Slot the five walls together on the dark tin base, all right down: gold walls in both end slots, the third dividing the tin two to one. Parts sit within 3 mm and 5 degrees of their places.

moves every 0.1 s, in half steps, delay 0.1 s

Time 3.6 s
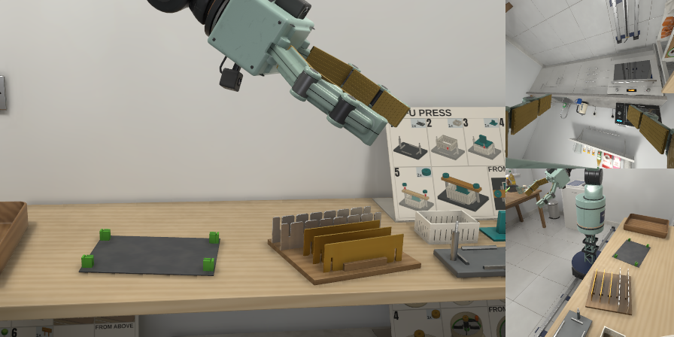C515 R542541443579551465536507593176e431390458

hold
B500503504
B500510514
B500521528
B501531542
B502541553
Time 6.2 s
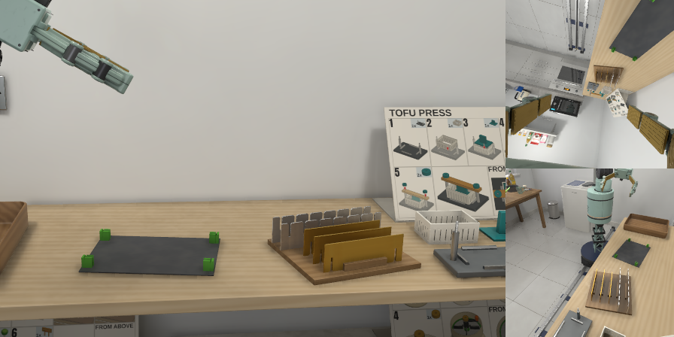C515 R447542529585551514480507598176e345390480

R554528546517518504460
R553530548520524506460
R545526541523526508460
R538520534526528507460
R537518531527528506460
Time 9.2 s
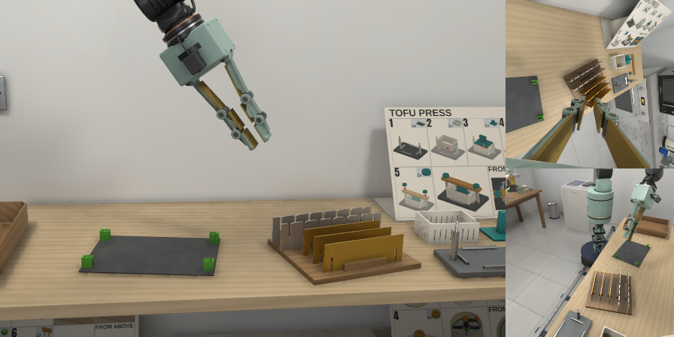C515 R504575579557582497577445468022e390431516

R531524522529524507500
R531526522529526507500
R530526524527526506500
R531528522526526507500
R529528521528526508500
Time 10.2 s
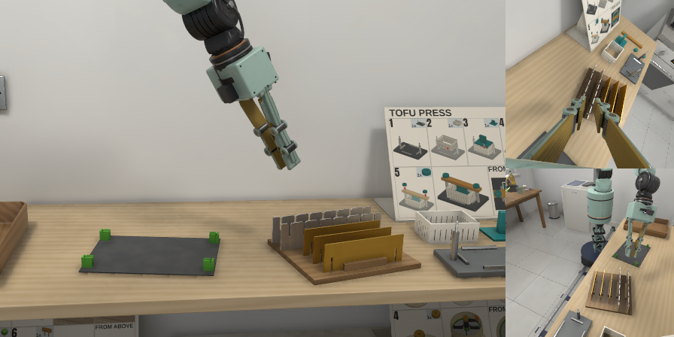C515 R521591591546588511552484416022e407450518

R548566528526524507500
R552578526521520504500
R547580523516514501500
R536566518510506499500
R524544511
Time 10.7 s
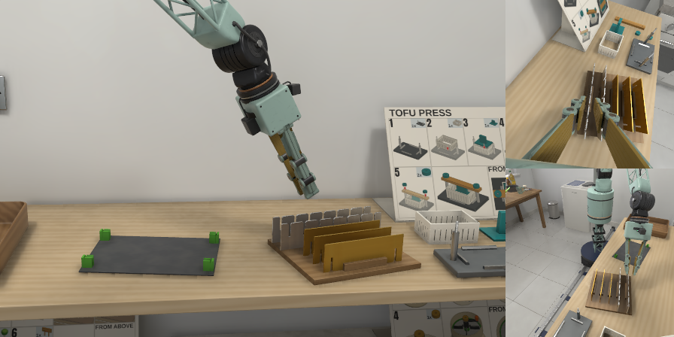C515 R532608597544588516537499407022e417466521

R511520505
R503506502
R499502497501500498500
hold
hold
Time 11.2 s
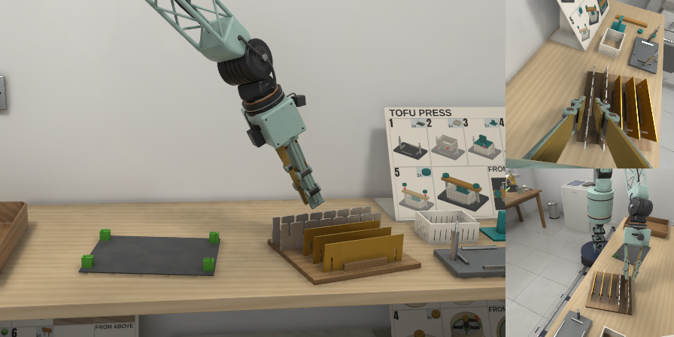C515 R534612598545588518537500407022e420472522

hold
hold
R504506500
R511514502
R518528505
R523538505
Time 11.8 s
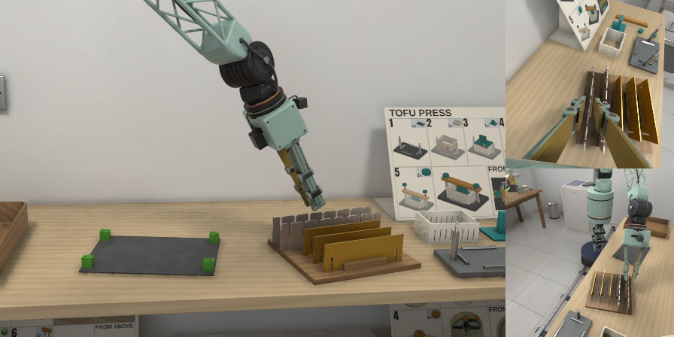C515 R536614598545588518537500407022e420473522

R525542506
R522540507501500498500
R517532506
R512522503
R506510502
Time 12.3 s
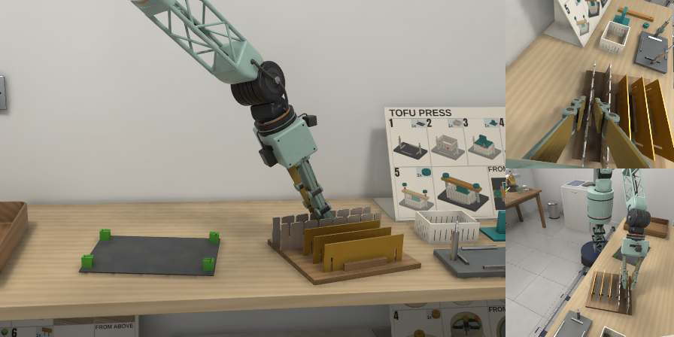C515 R541624600544588517537500407022e425485524

hold
hold
hold
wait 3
R503500499
hold
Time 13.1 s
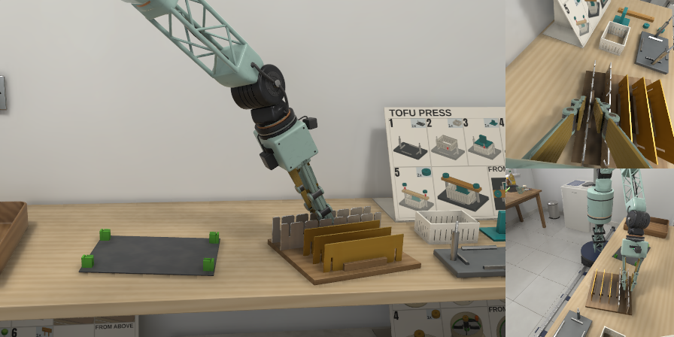C515 R542624600545587518537500407022e425486524

hold
hold
R500500500500500500478
hold
hold
hold
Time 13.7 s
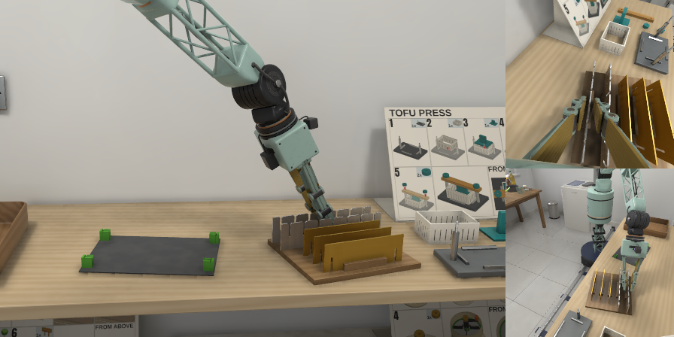C515 R542624600545588518537500407015e425486524

hold
hold
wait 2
R498484499
R498464499
R497432501
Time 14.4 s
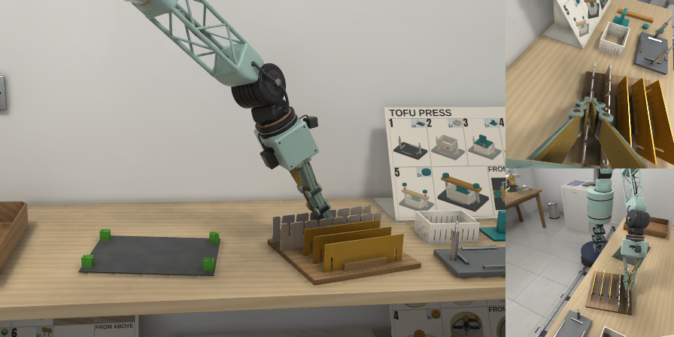C515 R542621600545587518537500407002e425484524

R493414500
R471410498499502502500
R446418496
R419444496499508502500
R402472494499512502500
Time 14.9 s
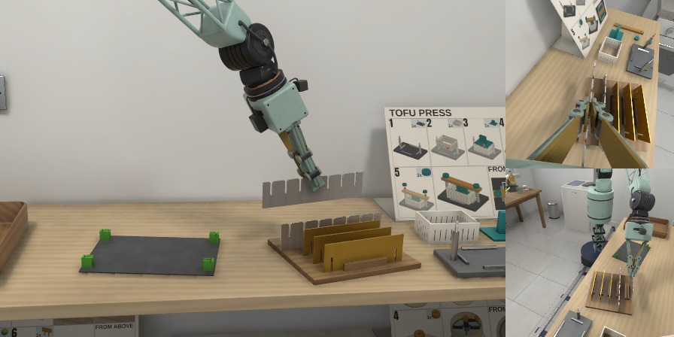C515 R534602599546587519536501407002e418468521

R392494495496516502500
R388498493496516502500
R388500493495518504500
R389502491495518504500
R389502491495518504500
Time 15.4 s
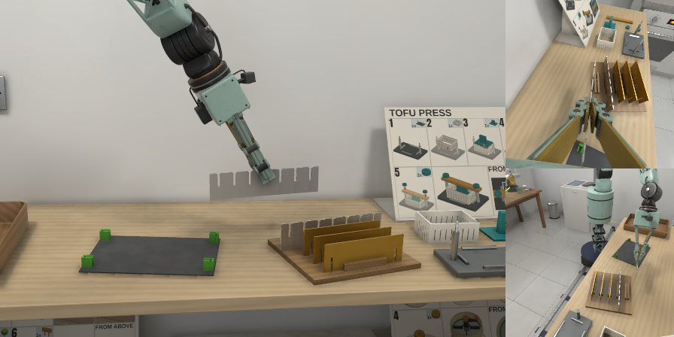C515 R505600597549586513523501403002e402450524

R388502493498516503500
R388502493498516503500
R388502493498518503500
R389502491495518504500
R390504494495518504500
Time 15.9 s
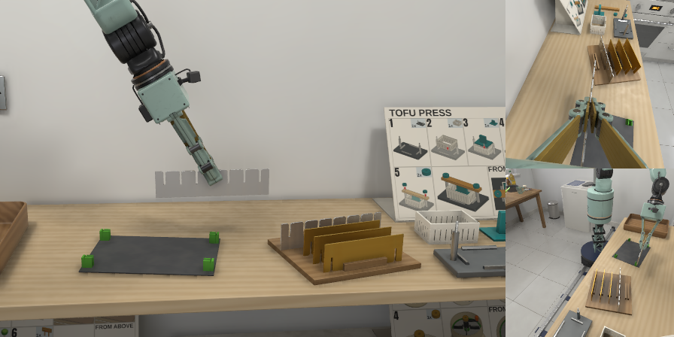C515 R476600595550587506509502400002e386440529

R391518492497516505500
R398534492498512503500
R422556493499508502500
R447570497498506503500
R474568500
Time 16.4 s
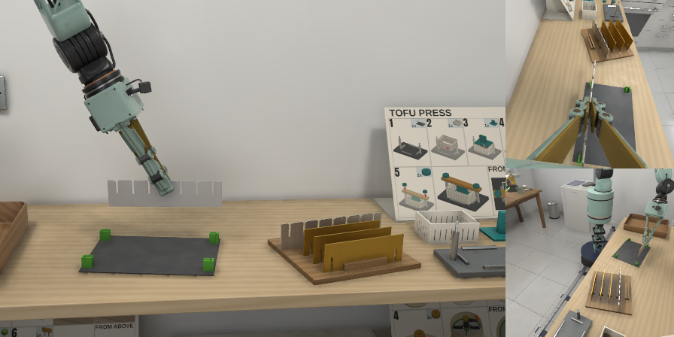C515 R452608593550587500498501400002e373437536

R488550500
R496524500
hold
hold
R501498498
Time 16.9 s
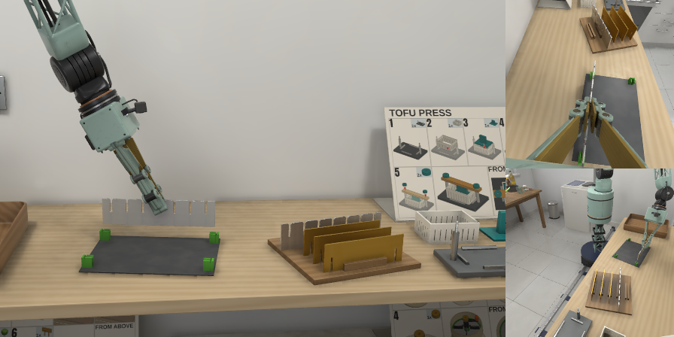C515 R450617594548588499497500400002e374443541

hold
hold
R499504502
R501510503
R501516503
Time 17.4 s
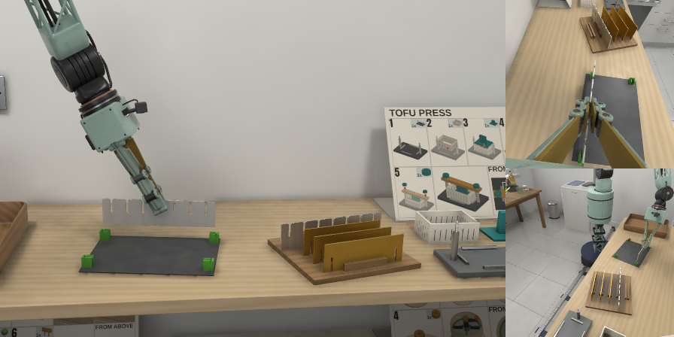C515 R450617594548588499497500400002e375443541

R502518501
R500520500
R500520500
R500524500
R500526500
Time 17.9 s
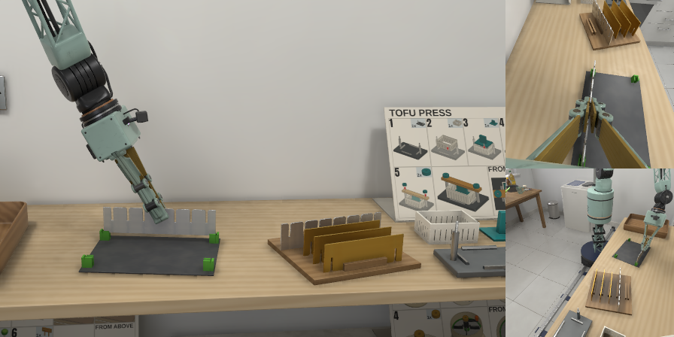C515 R450623594548588499497500400002e376448544

R499522502
R499510502
R500502500
hold
hold
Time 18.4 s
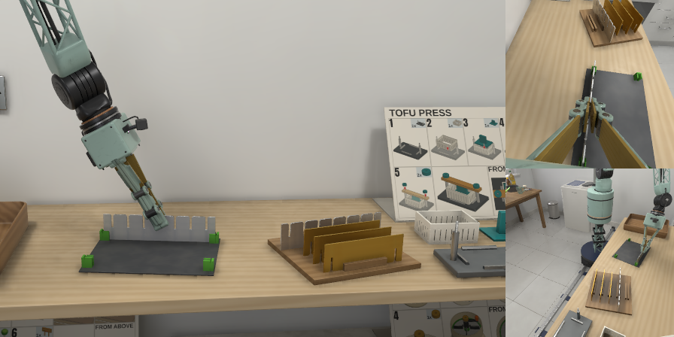C515 R450626594548588499497500400002e377450545

hold
R500502500500500500517
hold
hold
hold
hold
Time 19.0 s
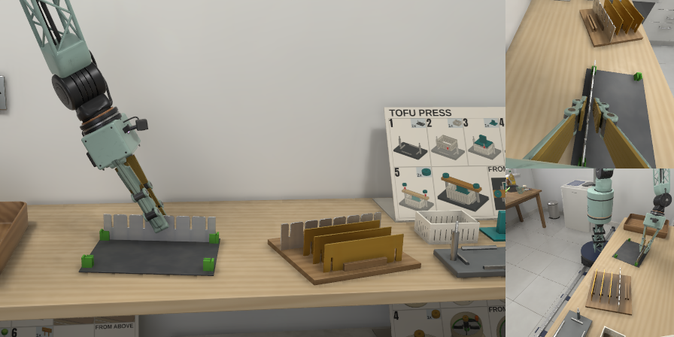C515 R450626594548588499497500400023e377450545

hold
hold
hold
hold
R500484500
R500464500
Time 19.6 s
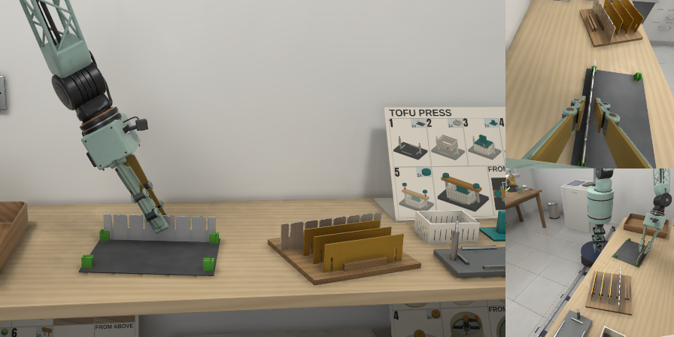C515 R450626594548588499497500400023e377450545

R498434499
R506414499
R529410495499498502500
R559420493499494502500
R589450491499488502500
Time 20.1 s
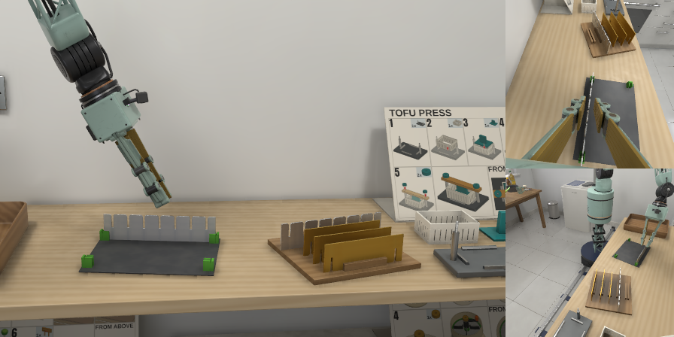C515 R452609594549587500498501400023e374439537

R605474489500486500500
R612492488500484500500
R614496489501482498500
R615498488502482497500
R615502488502482497500
